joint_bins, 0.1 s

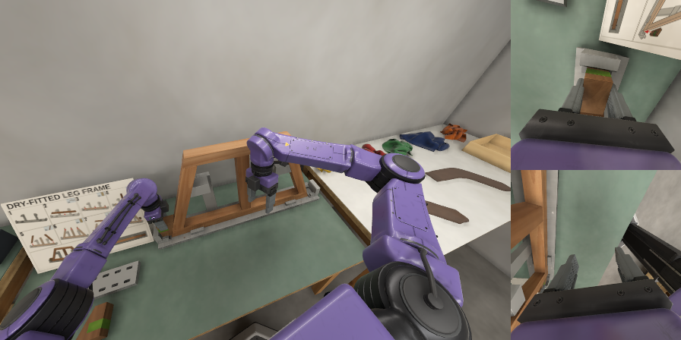R joints 94 62 92 112 67 117 84, 429 -220 290, -18 13 -98, -93 -33 13, 69. L joints 70 9 110 41 -84 -103 -37, 649 122 110, 0 0 -100, 99 -15 0, 42. Torso joints 755. Base. Head -28 42. Camera 124 -39 758, 66 -35 -67, -47 -88 0

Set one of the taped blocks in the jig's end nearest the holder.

128 128 128 128 128 128 128 186 128 127 128 126 128 129 126 88 128 128 128 128 128 128
